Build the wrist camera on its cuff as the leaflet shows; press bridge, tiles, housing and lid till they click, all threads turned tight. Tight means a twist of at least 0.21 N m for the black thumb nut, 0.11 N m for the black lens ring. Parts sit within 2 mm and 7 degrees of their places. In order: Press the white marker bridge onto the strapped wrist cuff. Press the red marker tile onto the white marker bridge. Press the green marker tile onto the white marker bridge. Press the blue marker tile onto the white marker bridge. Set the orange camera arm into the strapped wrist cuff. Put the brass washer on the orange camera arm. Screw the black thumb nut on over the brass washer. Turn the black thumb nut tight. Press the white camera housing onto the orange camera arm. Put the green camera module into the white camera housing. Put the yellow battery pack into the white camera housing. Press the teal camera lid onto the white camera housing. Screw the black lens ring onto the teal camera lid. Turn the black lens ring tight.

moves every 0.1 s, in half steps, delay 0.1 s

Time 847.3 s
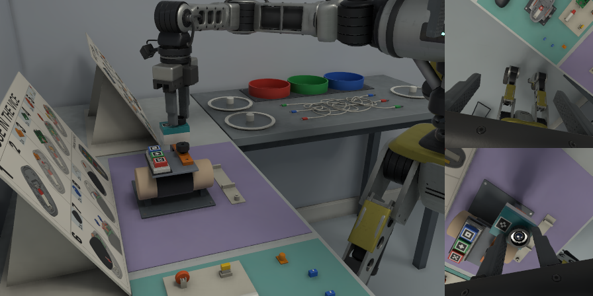C524 R479576463500600500519500598039e515527524 L574517361500600500433500574110e644474346

R500500500500384500500
R500500500500416500500
R500500500500452500500
R500500500500478500500
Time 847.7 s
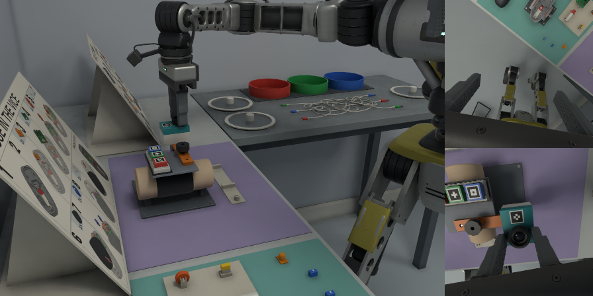C524 R478576463500600500450500587039e516527524 L574517361500600500433500574110e644474346

hold
hold
R500500500500500500488
hold
